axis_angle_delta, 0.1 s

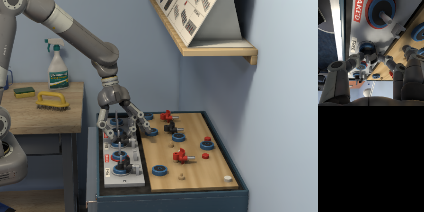R 505 -34 58, 7 -33 -94, 99 -8 10, 35, tips 0 -30 176, 30 95 176, 0 28 178, -30 94 176. Base. Camera -168 -1582 799, 44 83 -35, 89 -46 2

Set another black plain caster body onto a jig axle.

position: 0.0 0.0 -0.1; rotation: 0.16 -0.95 0.29 0.1; gripper: 2.0; thumb: 0.0 0.4 -0.2; index: 0.0 0.1 0.0; middle: 0.0 -0.6 -0.2; ring: 0.0 0.0 0.0
base: 0.0 0.0 0.0
